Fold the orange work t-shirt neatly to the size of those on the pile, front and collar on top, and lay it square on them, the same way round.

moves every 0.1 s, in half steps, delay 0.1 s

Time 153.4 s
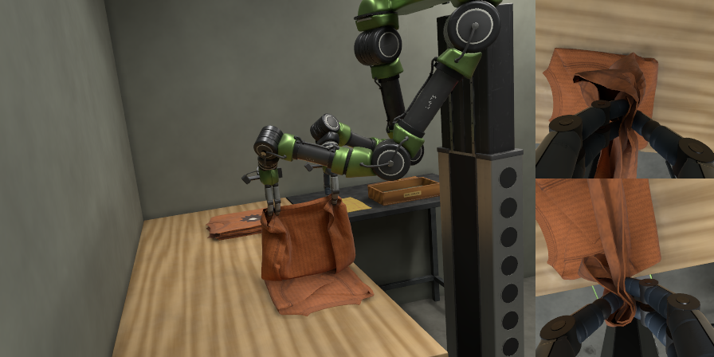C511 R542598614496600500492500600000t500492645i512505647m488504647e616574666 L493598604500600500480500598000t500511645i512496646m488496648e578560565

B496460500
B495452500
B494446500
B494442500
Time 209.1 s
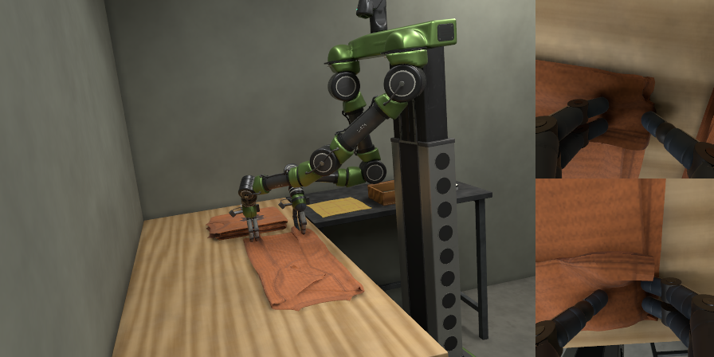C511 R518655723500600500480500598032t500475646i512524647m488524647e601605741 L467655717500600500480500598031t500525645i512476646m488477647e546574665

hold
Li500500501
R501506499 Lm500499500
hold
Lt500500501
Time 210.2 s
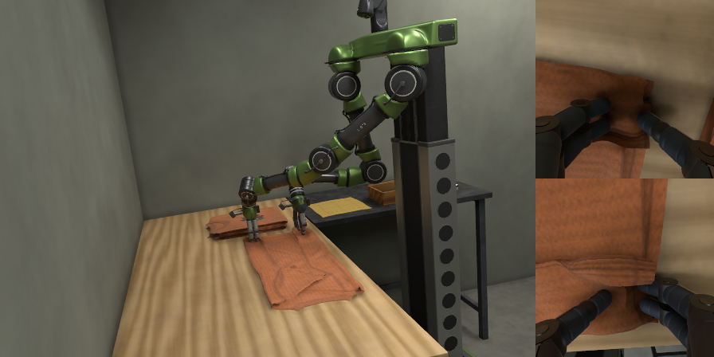C511 R518656723499600500480500598025t500479645i512521646m488521646e601605741 L467656717500600499480501598024t500520646i512478646m488479647e545573666

Rt500505500i500496500m500496501 L506506492t500495500
R504504493t500505500i500496500 Lt500494500i500505500m500505500
Rt500505500i500496500m500496500 L506506492t500494499i500505500m500506499
R504506493t500505500i500496500m500495500 Lt500493499i500505500m500506499
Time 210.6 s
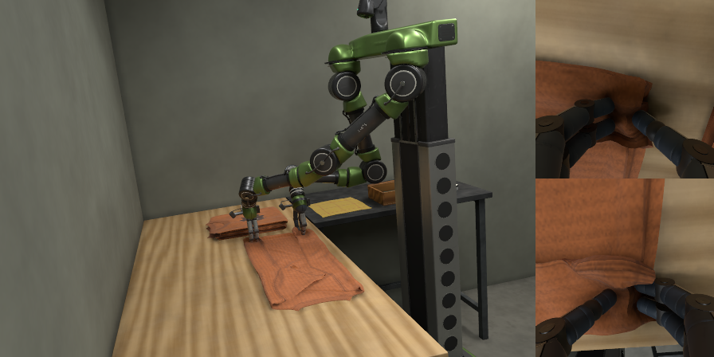C511 R519656722499600500480500598017t500484646i512518646m488519647e601605741 L467656716500600499480500598015t500515646i512482646m488484647e546574665

Rt500506500i500495500 L504506493t500494500i500505500m500506500
R504506493t500506500i500495500m500495500 L504506493t500494500i500505500m500505500
Rt500506499i500495500m500495500 L506506492t500494500i500505500m500505500
R503506494t500501499i500495500m500495500 Lt500499499i500505500m500506499
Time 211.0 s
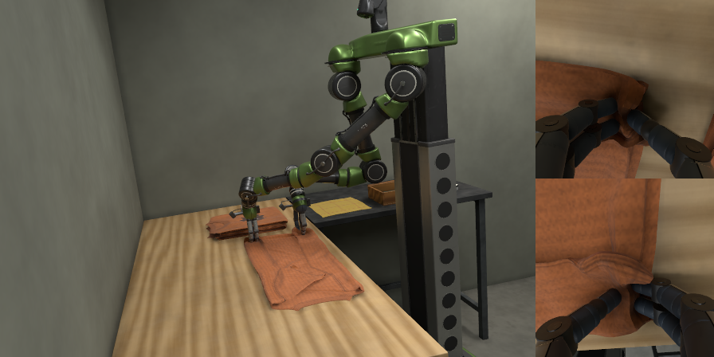C511 R519656721499600500480500598010t500489646i512515647m488516647e601605742 L467656715500600500480500598006t500511647i512485647m488488647e546575664

R503506494i500494500m500495500 L506508492i500506500m500507500
R504506493i500494500m500500499 L506508492i500506499m500507499
R504506493i500494500m500501500 Li500501499m500507499
Rt500506498i500494498m500495499 L506508495t500496499i500502500m500503499
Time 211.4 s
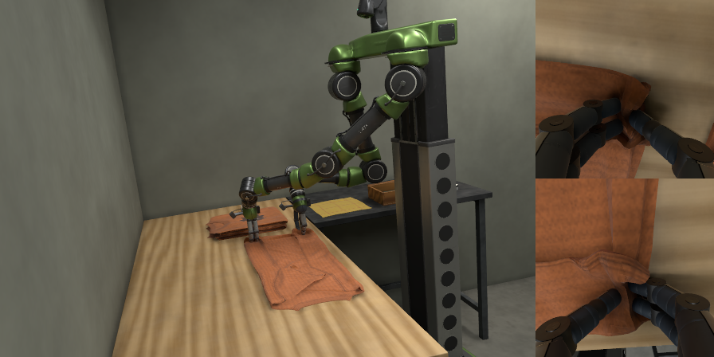C511 R519656720499600500480500598008t500488646i512511647m488514646e601605742 L467656714500600500480500598005t500513647i512489647m488493648e547576664

R504506496t500519491i500485493m500484495 Lt500483492i500511495m500512494
Rt500529482i500476487m500475489 Lt500472484i500520490m500521488
Rt500531479i500474485m500474487 Lt500466477i500526486m500527484
Lt500468479
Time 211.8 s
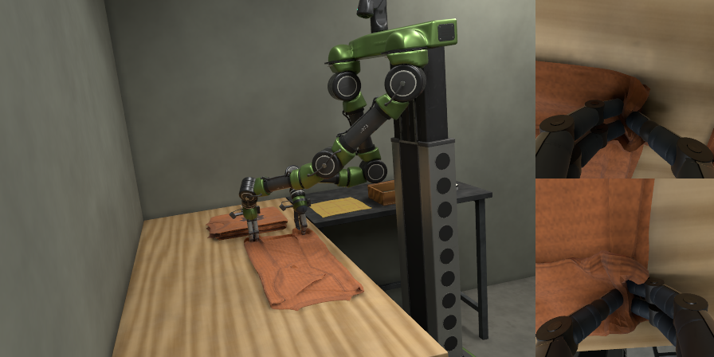C511 R519656719499600500480500598001t500492644i512509646m488511646e602605742 L467656714500600500480500598000t500508644i512492645m488495646e547576663

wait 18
R504502499 L504502496
R504500499 L504500496
R504494496 L506494495
R504486493 L506488492
R505478490 L506480489t500470480
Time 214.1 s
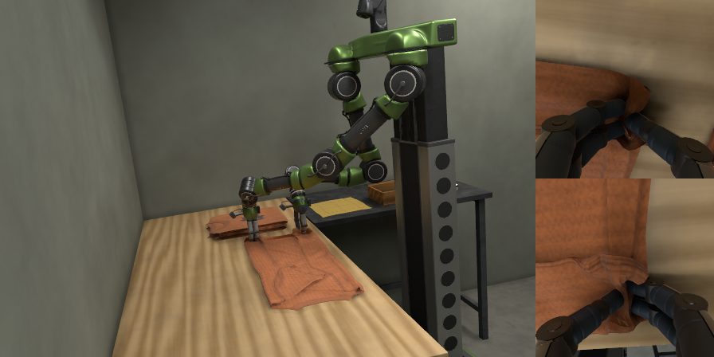C511 R519656719500600500480500598001t500492644i512509646m488511646e602605742 L467655713500600500480500598000t500508644i512493645m488495646e547577663

R506472486 L506472486
R506470480 L508468482
R508468476 L508468476
R507466469 L510468469
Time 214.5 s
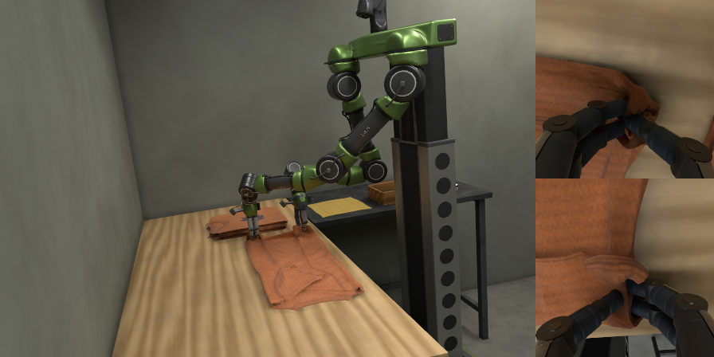C511 R520651717500600500480500598001t500492644i512509646m488511646e602605743 L468651711500600500480500598000t500508644i512494645m488495646e550580661

R508466462 L508466462
R508468459 L511468459
R510474461 L510470461
R510480469 L508478468
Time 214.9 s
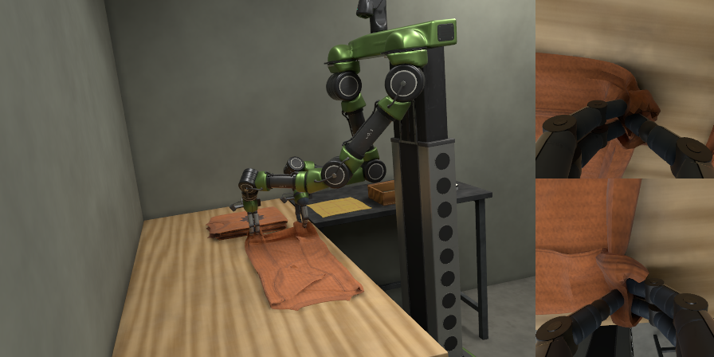C511 R521645710500600500480500598001t500492644i512509646m488511646e601605745 L470645704500600500480500598000t500508644i512494645m488495646e554585657

R508486479 L506486478
R506492489
R503496494 L503496494
hold
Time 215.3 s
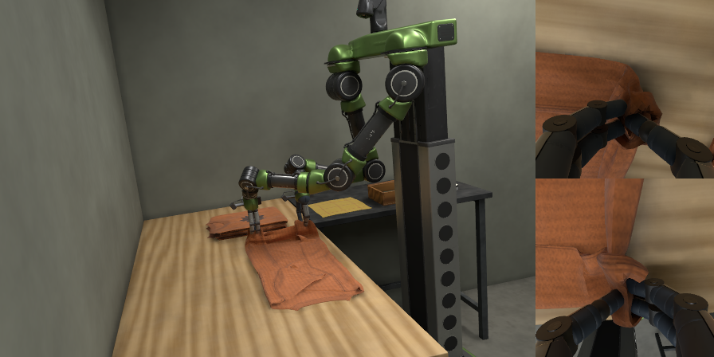C511 R522643707500600500480500598001t500492644i512509646m488511646e600605747 L470643701500600500480500598000t500508644i512494645m488495646e555587655

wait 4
R503500497
hold
hold
hold
R503496492 L504496493
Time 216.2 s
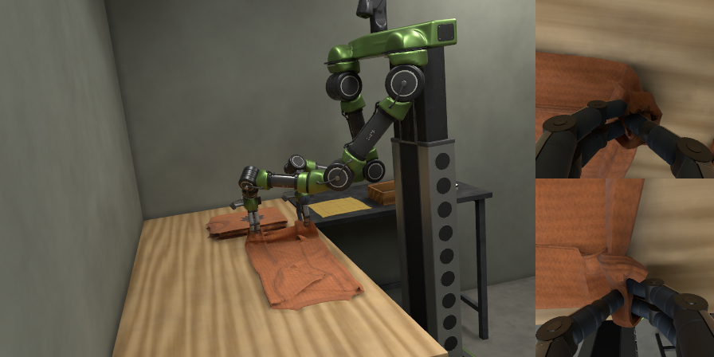C511 R522643706500600500480500598001t500492644i512509646m488511646e600605747 L470643701500600500480500598000t500508644i512494645m488495646e555587655

R505492485 L506492483
R507488469 L508488468
R511482457 L512482454
R513480447 L515480445
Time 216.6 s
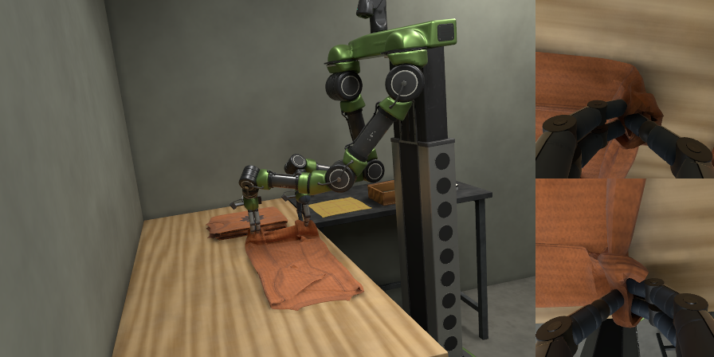C511 R522642703500600500480500598001t500492644i512509646m488511646e599605748 L471642697500600500480500598000t500508644i512494645m488495646e556588654

R513478444 L515478442
R515478442 L515478440
R515478442 L513476441
R513478444 L513478441
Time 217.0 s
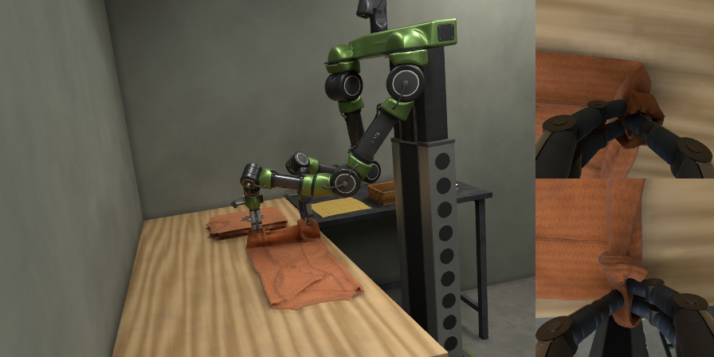C511 R525638693500600500480500598001t500492644i512509646m488511646e595606749 L473638687500600500480500598000t500508644i512494645m488495646e560591649

R513478447 L513478447
R511482459 L511484457
R508488471 L510488469
hold
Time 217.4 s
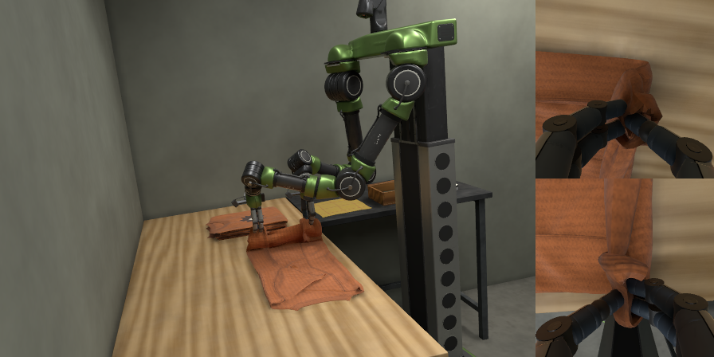C511 R526635685500600500480500598001t500492644i512509646m488511646e590607749 L475635678500600500480500598000t500508644i512494645m488495646e562593645

L503496494
R503498500
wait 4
R501496499 L503494500
R501486499e499486499 L503484500e500486500
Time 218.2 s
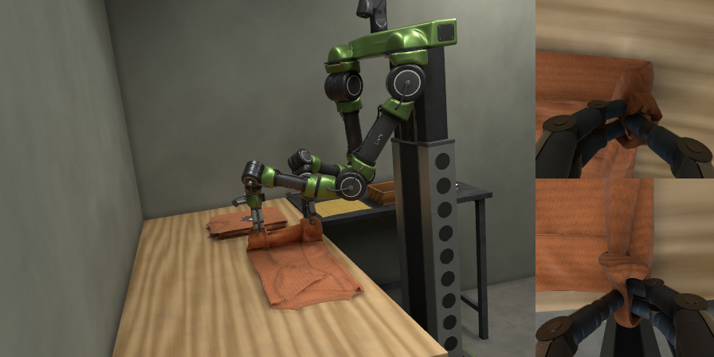C511 R527634683500600500480500598001t500492644i512509646m488511646e589607749 L475634677500600500480500598000t500508644i512494645m488495646e562593644

R501470499e499470499 L503470500e500470500
R503454500e499456499 L501454499e497454500
R503442500e496452496 L501442499e497450500
R503438500e496452496 L501438499e497448500
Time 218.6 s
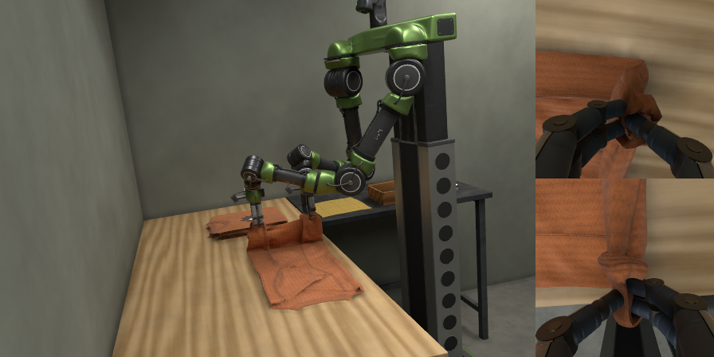C511 R527628683500600500480500598001t500492644i512509646m488511646e589602749 L475628677500600500480500598000t500508644i512494645m488495646e562589644

R501442499e496452496 L503442500e497448500
R501450499e499450499 L503448500e499450501
R503450500e499450499 L503448500e499450501
R503450500e499450499 L503450500e497450500
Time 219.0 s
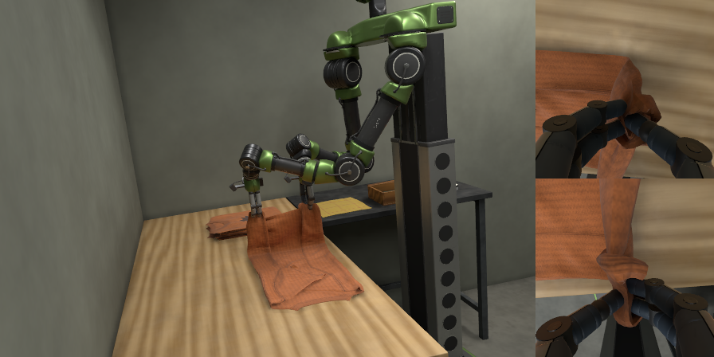C511 R527618683500600500480500598001t500492644i512509646m488511646e589594748 L475618677500600500480500598000t500508644i512494645m488495646e562580644

R503448500e499450499 L503448500e497450500
R503450500e499450499 L501450499e497450500
R501452499e499450499 L501452499e499450499
R501454499e499450499 L501454499e500450500
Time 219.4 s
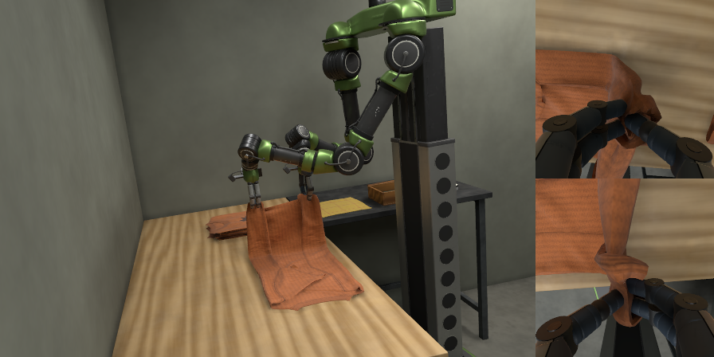C511 R527609683500600500480500598001t500492644i512509646m488511646e589585748 L475609677500600500480500598000t500508644i512494645m488495646e562571644

R503460500e501450501 L503460500e500450500
R503472500e501462501 L503472500e500462500
R503488500
hold
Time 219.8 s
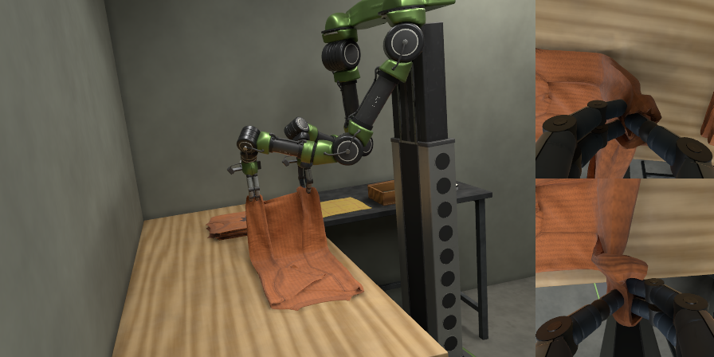C511 R527603683500600500480500598001t500492644i512509646m488511646e589576749 L475603677500600500480500598000t500508644i512494645m488495646e562563644

hold
hold
hold
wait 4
B501506500
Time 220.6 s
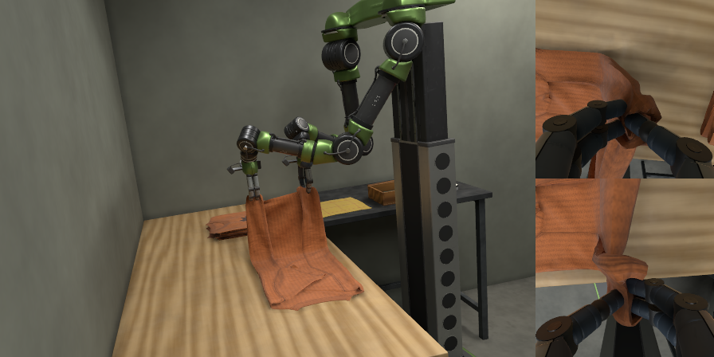C511 R527603683500600500480500598001t500492644i512509646m488511646e589575749 L475603677500600500480500598000t500508644i512494645m488495646e562562644

B502517500
B503529500
B503540500
B504549500
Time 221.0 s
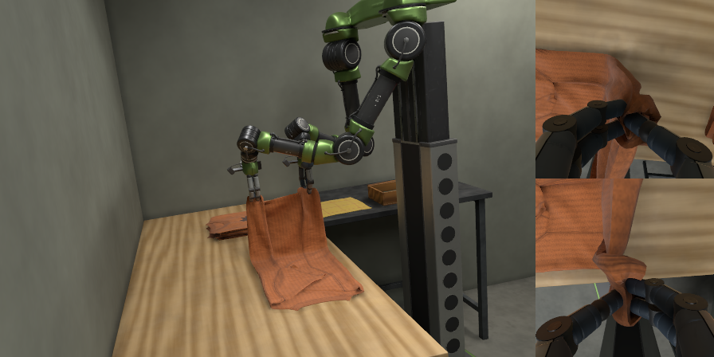C511 R528603678500600499480501598001t500492644i512509646m488511646e590575742 L476603672500600499480501598000t500508644i512494645m488495646e564562638

B505557500
B506562500
B506564500
B506564500
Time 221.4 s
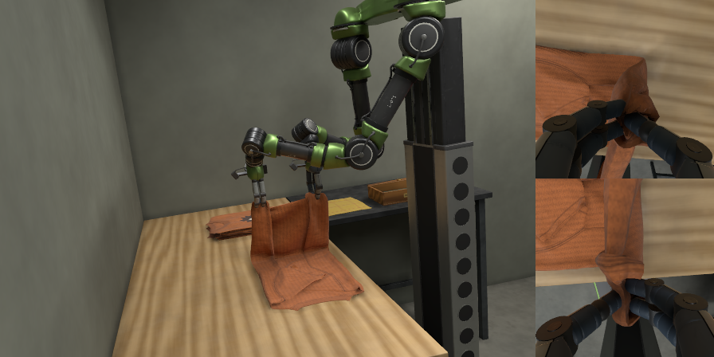C511 R533603653500600500480500598001t500492644i512509646m488511646e595575719 L482603647500600500480500598000t500508644i512494645m488495646e569562614

B506563500
B506560500
B505554500
B504546501
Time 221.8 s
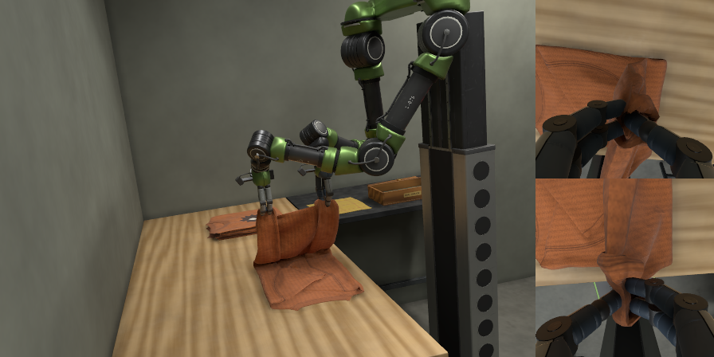C511 R539603627500600500480500598001t500492644i512509646m488511646e601575692 L487603620500600500480500598000t500508644i512494645m488495646e574562588

B503536501
B503525500
B502513499
hold
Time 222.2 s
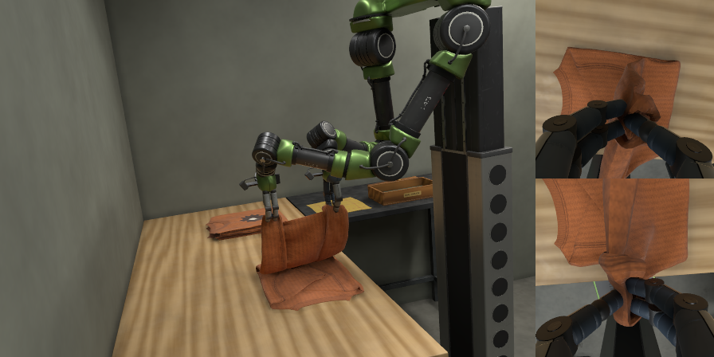C511 R543603609500600500480500598001t500492644i512509646m488511646e605575676 L491603603500600500480500598000t500508644i512494645m488495646e578562572

hold
hold
hold
hold
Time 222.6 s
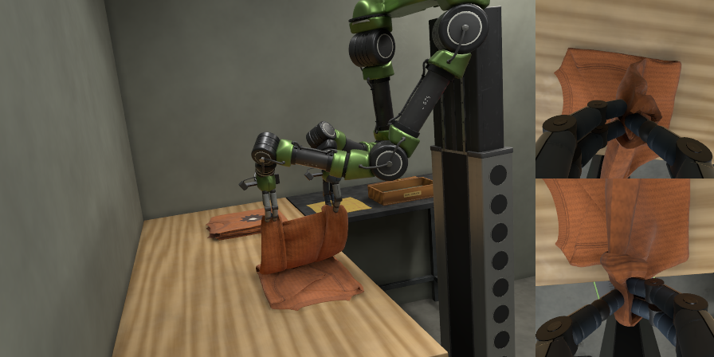C511 R542603610500600500480500598001t500492644i512509646m488511646e605575675 L491603604500600499480501598000t500508644i512494645m488495646e578562571

hold
hold
hold
hold
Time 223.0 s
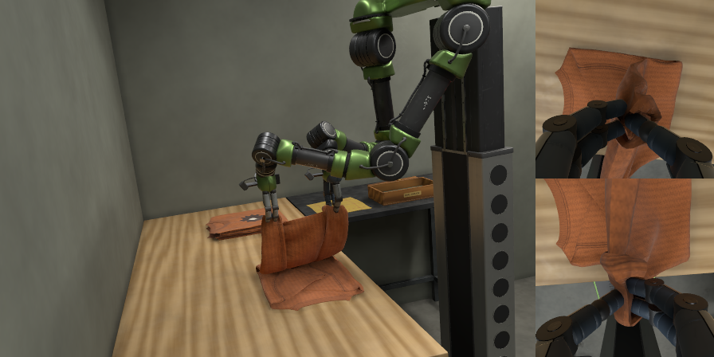C511 R542603609500600500480500598001t500492644i512509646m488511646e605575675 L491603603500600500480500598000t500508644i512494645m488495646e578562571

hold
hold
hold
hold
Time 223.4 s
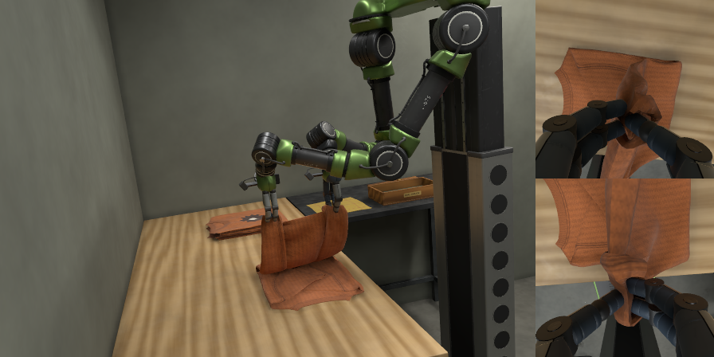C511 R542603610500600500480500598001t500492644i512509646m488511646e605575675 L491603603500600500480500598000t500508644i512494645m488495646e578562571

hold
hold
R503500497 L503500497
R503504494501500501500 L504502493501500501500
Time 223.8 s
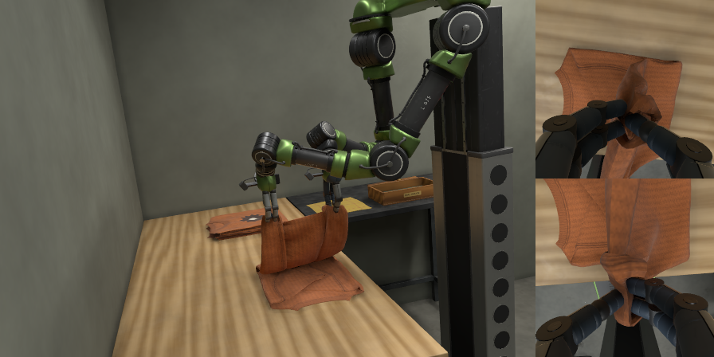C511 R542603610500600500480500598001t500492644i512509646m488511646e605575675 L491603603500600500480500598000t500508644i512494645m488495646e578562571

R506508489503500500500 L506508486503500500500
R506512483504500502500 L506512480504500502500
R508518476507500502500 L508520473507500502500
R507524472507500502500 L510526466508500503500
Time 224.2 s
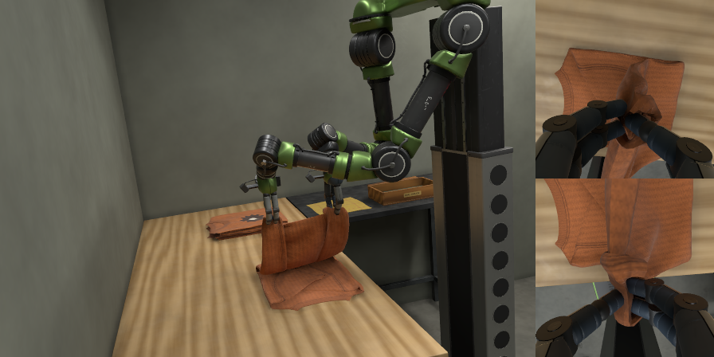C511 R543605608499600502480498598001t500492644i512509646m488511646e604576675 L491604601500600501480499598000t500508644i512494645m488495646e579563570

R508530465510500502500 L511532459510500502500
R510536464510500502500 L510536455510500502500
R510540461511500503500 L512540454513498502500
R510544461511500503500 L512542454513498502500
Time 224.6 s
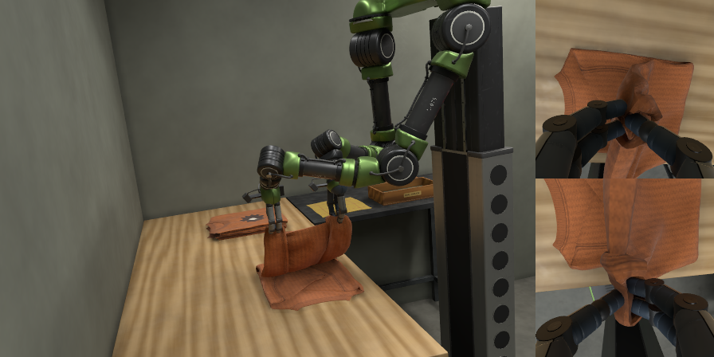C511 R544611602498600508480492598001t500492643i512509646m488511646e601576674 L493611594499600508480492598000t500508644i512494645m488495646e582565566

R510544461511500503500 L512546454513500502500
R510546464511500503500 L511546457511500503500
R508548465511500503500 L508548459511500503500
R508550465511500503500t500529481 L510550461511500503500
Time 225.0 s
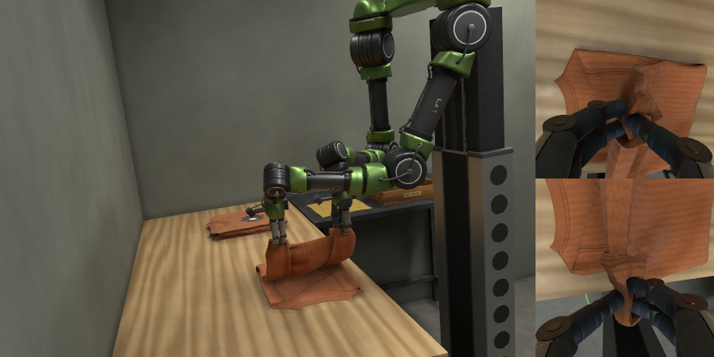C511 R545619595497599516480484597001t500492643i512509646m488511646e597576671 L494619586497599515480484597000t500508644i512494645m488495646e586567562

R507550466511500503500 L508552462511500503500
R507552466511500503500 L508554462514500503500
R507554469511500503500 L508554465514500503500
R507556469513500502500 L508554465514500503500
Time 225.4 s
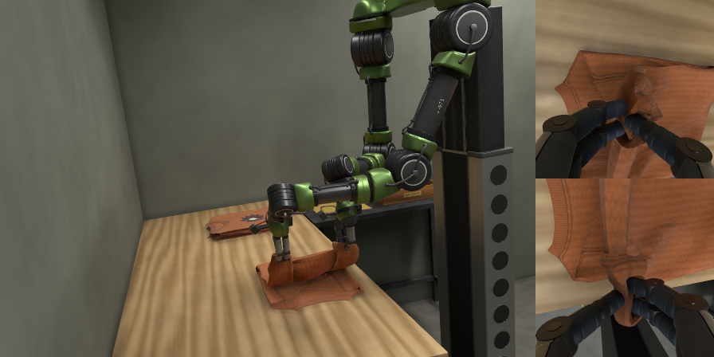C511 R546629589495597523480476595001t500492643i512509646m488512646e593576666 L495629579496597523480476595000t500508644i512494645m488495646e587567558

R507556472511500503500 L508554468511500503500
R507554475511500503500 L508556471511500503500
R506554478511500503500 L507556472511500503500
R505552479511500503500 L507554475511500503500
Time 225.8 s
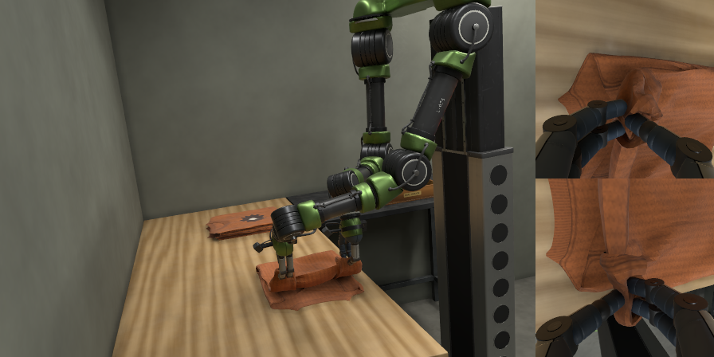C511 R547639584493595531481468593001t500492643i512509646m488512646e590576659 L497639573494595531481468593000t500508644i512494645m488495646e585567555

R505550482510500502500 L504548477510500502500
R503544483508500503500m500474486 L505544482510500502500
R503536489507500502500 L503534486507500502500
R503528492 L505528490506500503500
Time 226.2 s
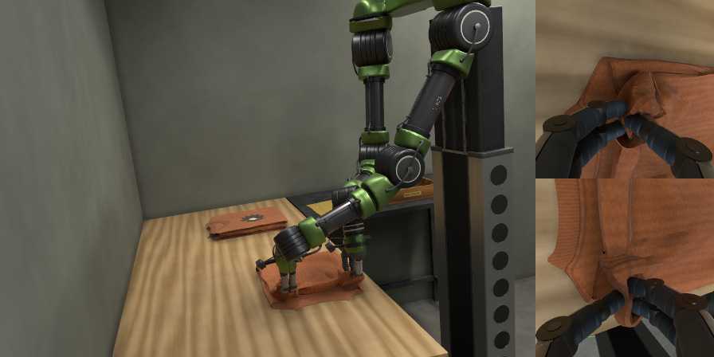C511 R547648581492592537481462591001t500492643i512509646m488512646e587575653 L497648569493593537481462591000t500508644i512494645m488495646e580563551

R503518494503500500500 L503518494
R503512497 L503512497503500500500
R503506500501500501500
R501502501
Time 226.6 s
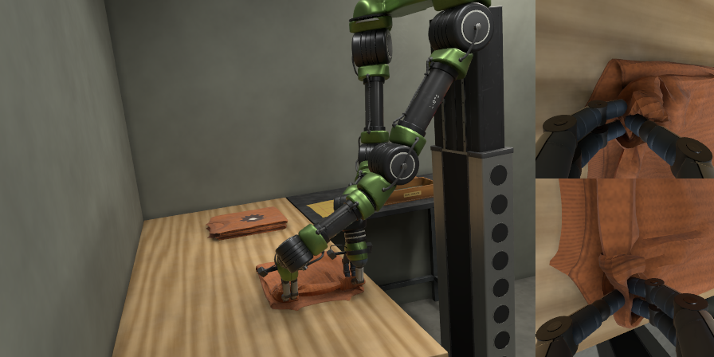C511 R548651580492592539482460590001t500492643i512509646m488512646e586574650 L497651568492592539482460590000t500508644i512494645m488495646e575560549

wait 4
R500500503 L503498503
R500500506 L503498506
hold
hold
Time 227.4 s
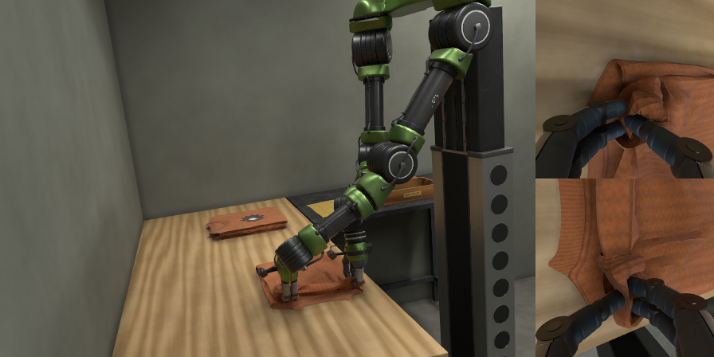C511 R547652580491591540482460590001t500492643i512509646m488512646e586574650 L497652568492591540482460590000t500508644i512494645m488495646e575559548

R501498501
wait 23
R500500500 L500498497
R499500499 L500498494
R496498496 L497498491
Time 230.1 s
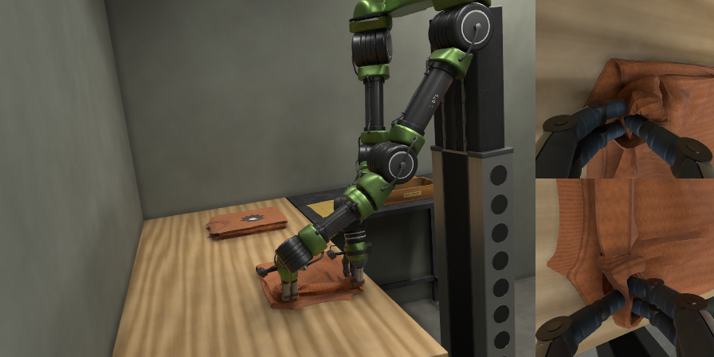C511 R547652580491591540482460590001t500492643i512509646m488512646e586574650 L497652568492591540482460590000t500508644i512494645m488495646e574559548

R495498494 L498498489
R494498497 L496496487
R496500498 L498496489
R499500499
